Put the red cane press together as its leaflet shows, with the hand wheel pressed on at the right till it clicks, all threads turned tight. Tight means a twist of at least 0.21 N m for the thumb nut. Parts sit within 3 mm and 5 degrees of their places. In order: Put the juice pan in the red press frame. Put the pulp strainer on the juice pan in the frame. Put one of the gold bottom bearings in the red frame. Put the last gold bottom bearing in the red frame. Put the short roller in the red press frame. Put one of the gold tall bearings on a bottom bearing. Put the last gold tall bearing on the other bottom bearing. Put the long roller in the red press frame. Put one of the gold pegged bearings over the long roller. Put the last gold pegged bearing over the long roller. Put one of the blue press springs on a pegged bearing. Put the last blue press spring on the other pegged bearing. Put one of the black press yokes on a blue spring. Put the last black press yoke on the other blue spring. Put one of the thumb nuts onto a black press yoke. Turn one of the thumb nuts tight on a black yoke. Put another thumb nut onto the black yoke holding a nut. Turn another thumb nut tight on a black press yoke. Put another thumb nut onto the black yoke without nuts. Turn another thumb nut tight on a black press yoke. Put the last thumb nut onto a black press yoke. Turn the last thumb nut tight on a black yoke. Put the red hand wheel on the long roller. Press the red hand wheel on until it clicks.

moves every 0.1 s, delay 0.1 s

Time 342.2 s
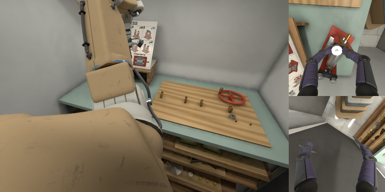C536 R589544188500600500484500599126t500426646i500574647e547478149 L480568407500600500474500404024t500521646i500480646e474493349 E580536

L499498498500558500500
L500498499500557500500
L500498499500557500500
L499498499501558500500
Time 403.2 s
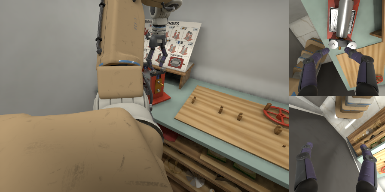C536 R589544188500600500484500599126t500426646i500574647e547478149 L519562400499600501579500561041t500529646i500472646e491489347 E580536

L542500498502493499500
L541510498503494499500
L537518498503494499500
L529522499502494499500
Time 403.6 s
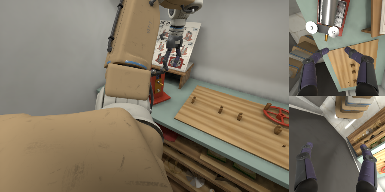C536 R588545188500600500484500599126t500426646i500574647e547478149 L535563399499600504574498567041t500529646i500471646e503491348 E580536

L524524499502494499500
L516520499502496499500
L510516498502497499500
L505509498
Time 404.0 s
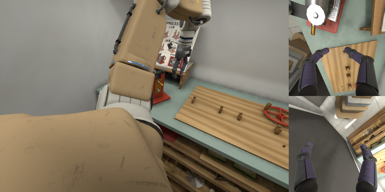C536 R588544188500600500484500599126t500426646i500574647e547478149 L546573399498600507568496573041t500529646i500471646e509496351 E580536

hold
hold
hold
B500503495
B500508486
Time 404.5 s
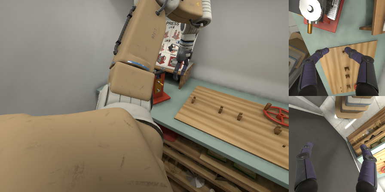C536 R588544188500600500484500599126t500426646i500574647e547478149 L548576399499600508567495574041t500529646i500471646e509497352 E580536

B500515475
B500521463
B500527453
B500533443
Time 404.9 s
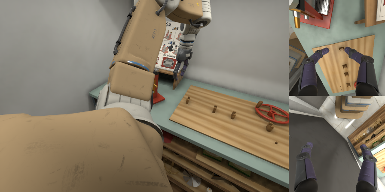C536 R588544189500600500484500599126t500426646i500574647e547478149 L548576400499600508567495574041t500529646i500471646e509497352 E580536

B501538436
B501540431
B501544424
B501544423
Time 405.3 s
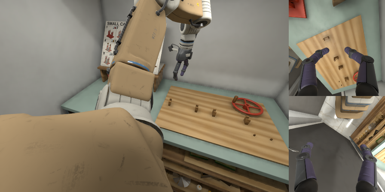C536 R588544188500600500484500599126t500426646i500574647e547478149 L548576400499600508567495574041t500529646i500471646e509497352 E580536

B502546421
B502544424
B501543427
B501540431
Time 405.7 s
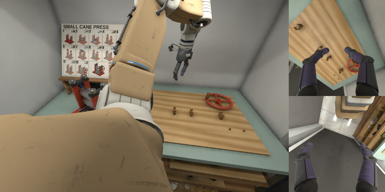C537 R588544188500600500484500599126t500426646i500574647e547478149 L548576399499600508567495574041t500529646i500471646e509497352 E580536

B501535438
B500531447
B500526457
B500519467
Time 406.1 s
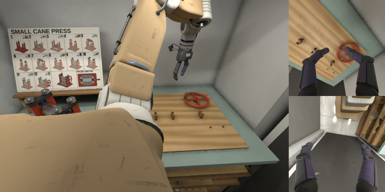C537 R588544188500600500484500599126t500426646i500574647e547478148 L548576399499600508567495574041t500529646i500471646e509497352 E580536

B500512478
B500506490
L499498498
hold
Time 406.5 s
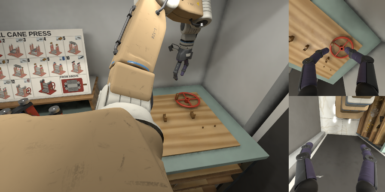C537 R588544188500600500484500599126t500426646i500574647e547478148 L548576399499600508567495574041t500529646i500471646e509497351 E580536

hold
L516508493501499500500
L532517487
L532526489502497500500
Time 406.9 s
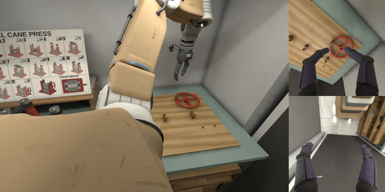C536 R588544188500600500484500599126t500426646i500574647e547478149 L550577398499600508567495574041t500529646i500471646e511498352 E580536

L522530495503495499500
L514531498503495499500
L510528499502495499500
L506522499
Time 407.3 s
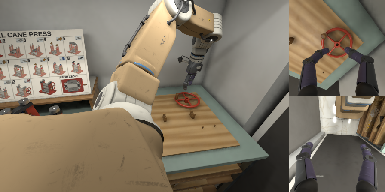C536 R588544188500600500484500599126t500426646i500574647e546478149 L561590396498599511562493578041t500529646i500471646e518505353 E580536

L502515499
L500507498
L499501498
hold
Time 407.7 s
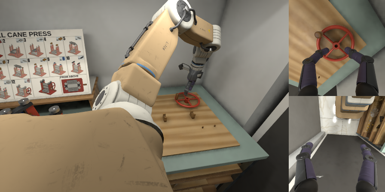C536 R588544188500600500484500599126t500426646i500574647e546478149 L563598396498599512560492579041t500529646i500471646e520509355 E580536

hold
L499510500
L499522501
L498520500
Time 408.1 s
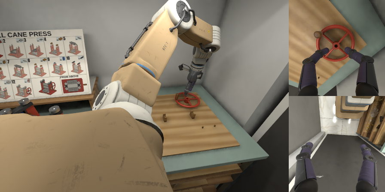C536 R588544188500600500484500599126t500426646i500574647e547478149 L563600396498599512560491579041t500529646i500471646e521510356 E580536

L499514499
L499509498
L499508498
L499506499t500494499i500509498
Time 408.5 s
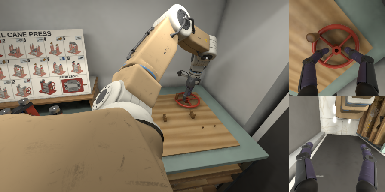C536 R588544188500600500484500599126t500426646i500574647e546478149 L563608396498599512560492579041t500529646i500471646e522514357 E580536

L499503499t500498500i500503500
L499500499t500491498i500513497
Lt500501501i500499501
Li500497501
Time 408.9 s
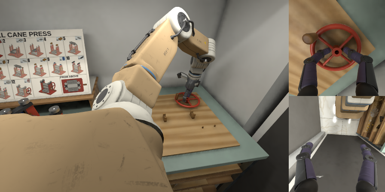C536 R588544188500600500484500599126t500426646i500574647e546478149 L563610396498599512560491579033t500526645i500476646e522515357 E580536

Lt500498502i500496502
hold
Lt500495500
Lt500494500
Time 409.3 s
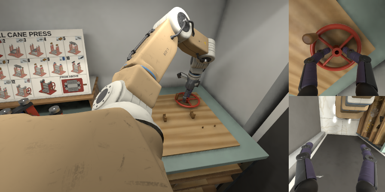C536 R588544188500600500484500599126t500426646i500574647e546478149 L563610396498599512560491579031t500522646i500475647e522515357 E580536

Lt500494500
Lt500499499i500502499
Lt500492496i500513496
Lt500481491i500529488
Lt500471484i500541478
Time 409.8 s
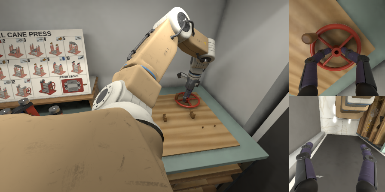C536 R588544188500600500484500599126t500426646i500574647e546478149 L563610396498599512560491579022t500518646i500479645e522515357 E580536

Lt500476489i500533484
Lt500483492i500523490
Lt500488495i500517493
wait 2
L499496498
L499493498
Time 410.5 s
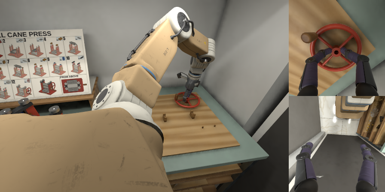C536 R588544188500600500484500599126t500426646i500574647e546478149 L563610396498599512560491579020t500517645i500480645e522515357 E580536

L499488499t500486494i500521492
L499484499t500482493i500525489
L499482498t500479491i500530486
L499480498t500477488i500534482
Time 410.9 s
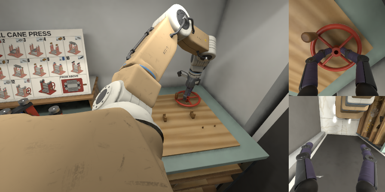C537 R588544188500600500484500599126t500426646i500574647e546478149 L563607396498599512560491579020t500516645i500480645e521513357 E580536

L499483499t500475486i500538478
L499488499t500472484i500541475
hold
Lt500473485
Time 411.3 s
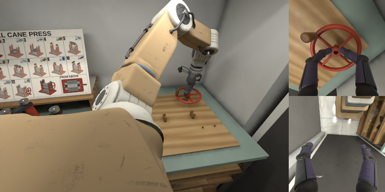C536 R588544188500600500484500599126t500426646i500574647e546478149 L563602396498599512560491579019t500515645i500480645e520510356 E580536

hold
hold
L499488498
L498480498
L497479496
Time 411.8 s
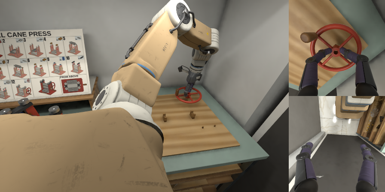C537 R588544188500600500484500599126t500426646i500574647e546478149 L563600396498599512560491579018t500515644i500480645e520510355 E580536

L496483496
L497489497
hold
hold
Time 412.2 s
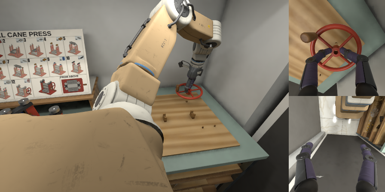C536 R588544188500600500484500599126t500426646i500574647e546478149 L562594395499599512560491579018t500515644i500480645e519506354 E580536

B499500499
B494497494
B484491486
B473485478
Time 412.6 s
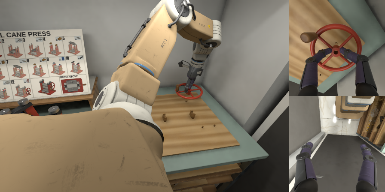C537 R588544188500600500484500599126t500426646i500574647e546478148 L562595395498599512560492579018t500515645i500480645e518506353 E580536

B463480470
B454475462
B448473457
B446472456
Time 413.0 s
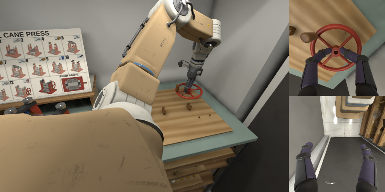C537 R587544188500600500484500599126t500426646i500574647e545478147 L561594395498599512560491579018t500515644i500480645e517506354 E580536

B445471456
B448472457
Li500542474 B453475461
B462480469
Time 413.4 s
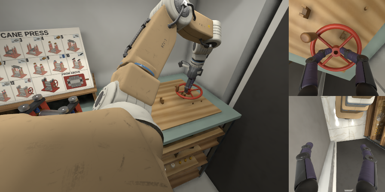C536 R588544188500600500484500599126t500426646i500574647e546478149 L562594395498599512560491579018t500515644i500480645e519506354 E580536

B471484476
B483490486
hold
hold
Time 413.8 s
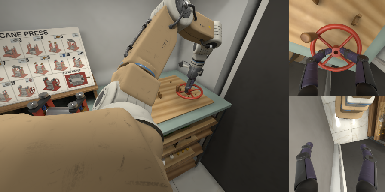C536 R589545189500600500484500599126t500426646i500574647e548478150 L563594396498599512560491579018t500515644i500480645e521507355 E580536

hold
hold
hold
hold
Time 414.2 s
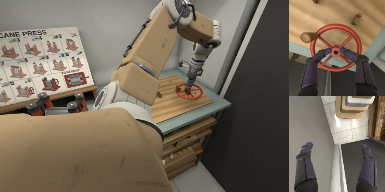C537 R588544188500600500484500599126t500426646i500574647e546478149 L562594395498599512560491579018t500515645i500480645e519506354 E580536

hold
hold
hold
hold
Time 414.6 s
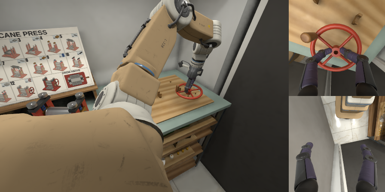C537 R588544188500600500484500599126t500426646i500574647e546478149 L562594395498599512560491579018t500515645i500480645e519506354 E580536

L492491496499503498500
L485486492497507496500
L481486487495511495500t500474486
L481489483493515494500
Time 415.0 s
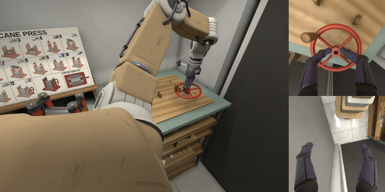C537 R588544188500600500484500599126t500426646i500574647e546478149 L560593395501599511563491578018t500515645i500480645e513504355 E580536

L481493481492516494500
L481494481492516494500
L481495481492516495500
L481495480491517496500
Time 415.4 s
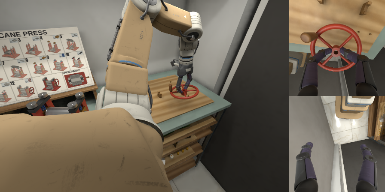C537 R588544188500600500484500599126t500426646i500574647e547478149 L552590387512599498579491561018t500515645i500480645e497503359 E580536

L480494480491517496500
L480494481491517496500
L481495481491516497500
L481495481490516498500
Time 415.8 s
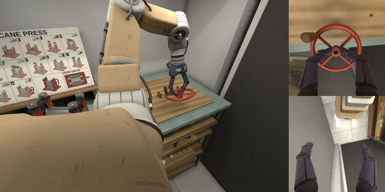C537 R588544188500600500484500599126t500426646i500574647e547478149 L544588378516597482591492540018t500515645i500480645e486504360 E580536

L481494481490517498500
L482495482490517499500
L482495482490516500500
L481495482490516500500
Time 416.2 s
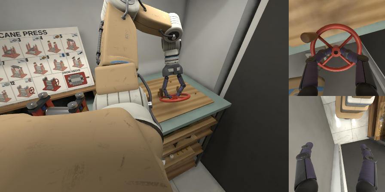C537 R588544188500600500484500599126t500426646i500574647e547478149 L536587370513592464598493517018t500515645i500480645e484503359 E580536

L481495482490516501500
L481495481490517501500
L481496483491516502500
L480496483490517502500
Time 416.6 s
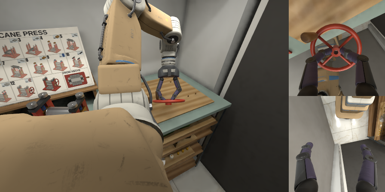C537 R588544188500600500484500599126t500426646i500574647e547478149 L528586362502586449600494493018t500515645i500480645e488500357 E580536

L480496484490516503500
L479496484491516504500
L479497485491517504500
L478497485491517504500
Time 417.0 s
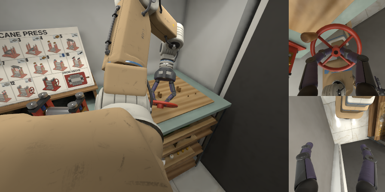C537 R588544188500600500484500599126t500426646i500574647e547478149 L520586356487578439596495473018t500515645i500480645e498497355 E580536

L478497486492516505500
L478497488492516506500
L477497488492517506500
L477497488492517506500e531506490
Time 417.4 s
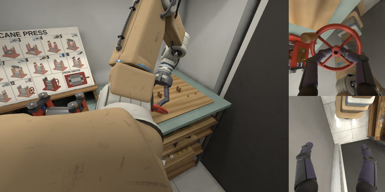C536 R588544188500600500484500599126t500426646i500574647e547478149 L509585350463567436585497448018t500515645i500480645e511496350 E580536

L476497489493516507500e528509493
L476498491494516508500e524510494
L475498492494517508500e521512497
L476498493494516508500e516512499
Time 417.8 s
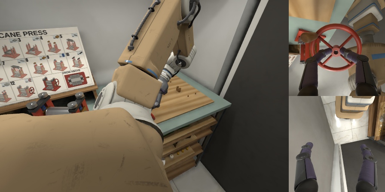C536 R588544188500600500484500599126t500426646i500574647e547478149 L498585346441555441570497428018t500515645i500480645e522499347 E580536

L475498493495516508500i500542473e514511499
L474499493495517509500e511512501
L475499494496516509500e507513505
L475499494497516509500e505514507
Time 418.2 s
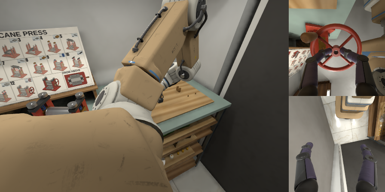C536 R588544188500600500484500599126t500426646i500574647e547478149 L487584343422542454550498413018t500515645i500480645e526503347 E580536

L474499494497517510500e506515506
L474499494498517510500e506517507
L475499494499516510500e508518505
L475499494499516509500e513519501
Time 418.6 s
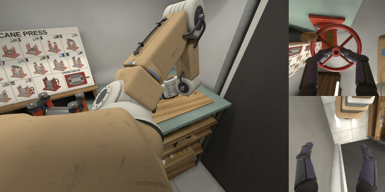C536 R588544188500600500484500599126t500426646i500574647e547478149 L476585342408528474527499404018t500515645i500480645e528510351 E580536

L477500494499515509500e515521500
L480501495500512507500e511524502
L485504496500509506500e509525503
L490505497500506504500e507522502
